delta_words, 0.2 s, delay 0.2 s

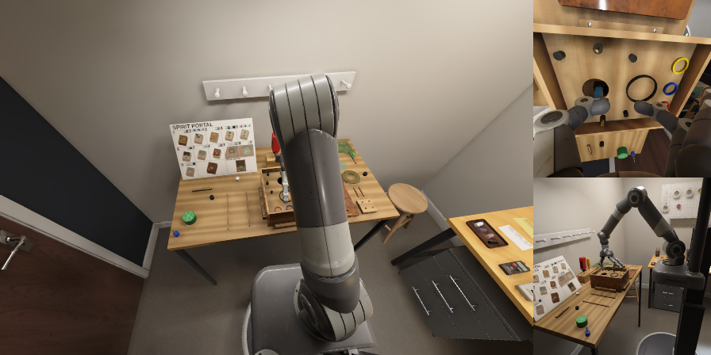R 86 684 536, -11 98 -18, 16 -16 -97, 37, tips 0 -31 158, 30 125 157, 0 29 160, -30 125 157. Base. Head -5 50. Camera 822, 0 77 64, 100 0 0

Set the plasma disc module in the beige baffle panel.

R up 15 away 1 tipaway 0t500500500i500500500m500500500r500501499 B500500500 E500500
